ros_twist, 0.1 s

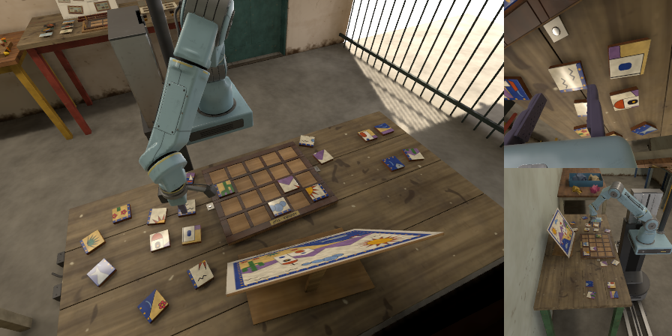R -171 -456 55, -1 1 -100, -20 -98 -1, 62. Base. Camera -113 -899 656, 22 63 -75, 93 -37 -4

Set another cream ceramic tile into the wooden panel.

twist: {linear: {x: -0.010, y: -0.006, z: 0.003}, angular: {x: -0.07, y: -0.05, z: -0.08}}
gripper: {position: 0.062}
cmd_vel: {linear: {x: 0.000, y: 0.000}, angular: {z: 0.00}}
